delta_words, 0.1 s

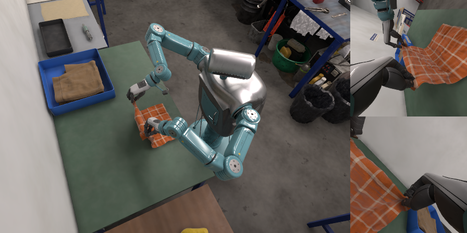R -142 971 705, -35 93 -6, -85 -34 -41, 0, tips 15 36 125, 21 49 125, 5 47 125. L -49 971 508, -39 90 -19, 57 7 -82, 0, tips 15 -44 124, 23 -52 126, 6 -45 123. Base. Camera 1977, 7 84 53, 100 -8 0

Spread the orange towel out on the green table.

R left 24 down 24 near 11 tipnear 2 tipleft 1t504534483i497478488m500489494 L left 24 down 24 near 11 tipaway 0 open 1t505468483i496524487m499507496
